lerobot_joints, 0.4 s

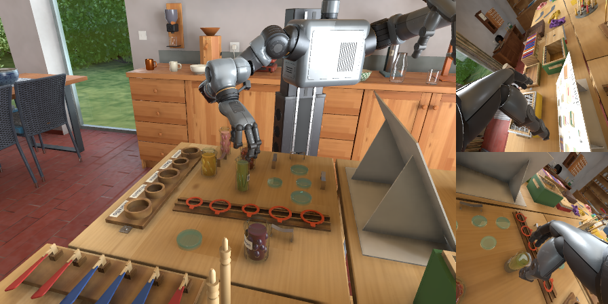R joints -20 49 27 126 65 -77 -7, 433 -450 133, -1 0 -100, 97 26 0, 62, tips 17 7 124, 27 86 124, 6 86 125, -13 40 66. L joints 102 41 -63 79 -108 89 -121, 589 -44 384, 0 0 -100, -100 0 0, 96, tips 17 13 122, 29 -106 123, 6 -107 125, -18 -107 121. Torso joints 660. Base. Camera 1136 -673 458, -88 22 -41, 25 97 0
{"right_j1.pos": -19.8, "right_j2.pos": 49.2, "right_j3.pos": 27.5, "right_j4.pos": 126.2, "right_j5.pos": 64.6, "right_j6.pos": -76.9, "right_j7.pos": -6.9, "right_grip.pos": 65, "right_thumb_x.pos": 16.8, "right_thumb_y.pos": 7.0, "right_thumb_z.pos": 123.6, "right_index_x.pos": 27.1, "right_index_y.pos": 85.7, "right_index_z.pos": 124.5, "right_middle_x.pos": 5.6, "right_middle_y.pos": 85.8, "right_middle_z.pos": 124.8, "right_ring_x.pos": -13.1, "right_ring_y.pos": 40.3, "right_ring_z.pos": 66.4, "left_j1.pos": 101.8, "left_j2.pos": 40.5, "left_j3.pos": -63.1, "left_j4.pos": 78.9, "left_j5.pos": -107.9, "left_j6.pos": 89.3, "left_j7.pos": -121.2, "left_grip.pos": 100, "left_thumb_x.pos": 16.8, "left_thumb_y.pos": 12.6, "left_thumb_z.pos": 122.0, "left_index_x.pos": 29.1, "left_index_y.pos": -106.0, "left_index_z.pos": 123.5, "left_middle_x.pos": 5.6, "left_middle_y.pos": -106.9, "left_middle_z.pos": 124.6, "left_ring_x.pos": -18.0, "left_ring_y.pos": -107.0, "left_ring_z.pos": 121.0, "t1.pos": 659.9, "forward.pos": 0.0, "left.pos": 0.0, "turn_left.pos": 0.0}

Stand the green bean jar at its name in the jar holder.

{"right_j1.pos": -20.0, "right_j2.pos": 49.0, "right_j3.pos": 27.3, "right_j4.pos": 126.2, "right_j5.pos": 64.4, "right_j6.pos": -76.7, "right_j7.pos": -7.0, "right_grip.pos": 62, "right_thumb_x.pos": 16.8, "right_thumb_y.pos": 9.5, "right_thumb_z.pos": 123.7, "right_index_x.pos": 26.6, "right_index_y.pos": 82.8, "right_index_z.pos": 124.5, "right_middle_x.pos": 5.6, "right_middle_y.pos": 83.4, "right_middle_z.pos": 124.8, "right_ring_x.pos": -13.1, "right_ring_y.pos": 40.4, "right_ring_z.pos": 67.0, "left_j1.pos": 101.8, "left_j2.pos": 40.5, "left_j3.pos": -63.1, "left_j4.pos": 78.9, "left_j5.pos": -107.9, "left_j6.pos": 89.3, "left_j7.pos": -121.2, "left_grip.pos": 100, "left_thumb_x.pos": 16.8, "left_thumb_y.pos": 12.6, "left_thumb_z.pos": 122.0, "left_index_x.pos": 29.1, "left_index_y.pos": -106.0, "left_index_z.pos": 123.5, "left_middle_x.pos": 5.6, "left_middle_y.pos": -106.9, "left_middle_z.pos": 124.6, "left_ring_x.pos": -18.0, "left_ring_y.pos": -107.0, "left_ring_z.pos": 121.0, "t1.pos": 659.9, "forward.pos": -0.2, "left.pos": 0.0, "turn_left.pos": 0.0}
